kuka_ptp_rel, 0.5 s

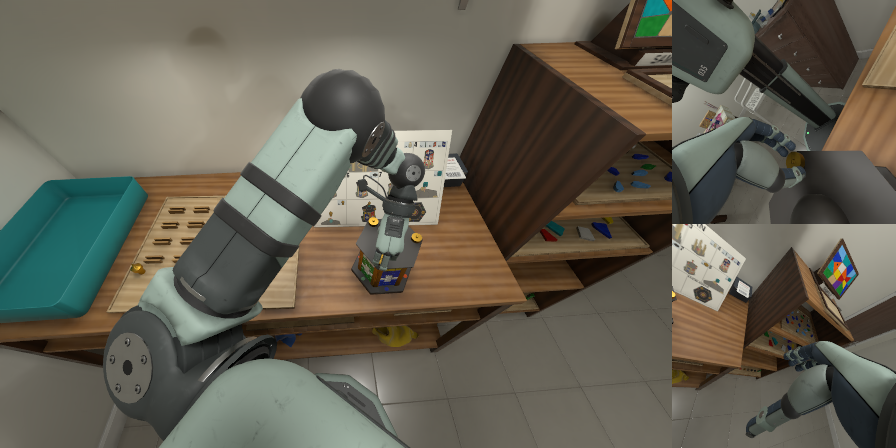R joints 169 53 58 123 79 -21 -24, 404 -253 422, 1 0 -100, 100 0 1, 81, tips 13 -10 103, 18 89 104, 3 90 105, -11 90 102. L joints 126 -9 -7 87 -60 -64 -110, 416 112 177, 0 0 -100, 94 34 0, 23, tips 13 -20 104, 21 -55 106, 5 -58 106, -8 -36 47. Torso joints 739. Base. Head 33 53. Camera 117 39 684, 51 33 -80, 55 -84 0

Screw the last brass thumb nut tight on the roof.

R: PTP_REL {A1 -0.03, A2 0.08, A3 -0.06, A4 -0.06, A5 0.00, A6 0.04, A7 -0.12}
L: PTP_REL {A1 10.71, A2 8.95, A3 -1.02, A4 23.57, A5 12.72, A6 34.47, A7 25.76}
L: GRIP(34.2)
L: SET_thumb({thumb_x -0.2, thumb_y 2.0, thumb_z 0.0})
L: SET_index({index_x -0.5, index_y -3.5, index_z 0.0})
L: SET_middle({middle_x 0.0, middle_y -2.7, middle_z -1.0})
L: SET_ring({ring_x 0.0, ring_y 1.7, ring_z 6.8})
